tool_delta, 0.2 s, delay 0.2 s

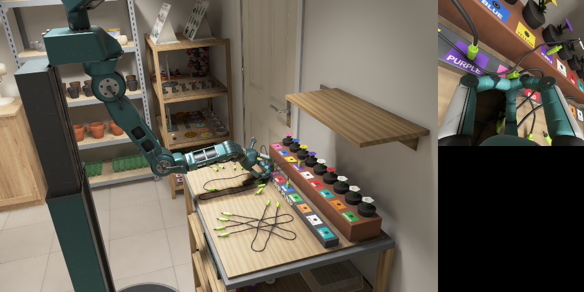R 182 755 1329, 82 56 6, 20 -19 -96, 0, tips 0 -9 136, 5 3 138, -6 3 138. Base. Camera 808, -2 43 90, 100 5 0

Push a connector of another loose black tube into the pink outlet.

R496499503500499500500t500505496i489493492m510494492 B500500500
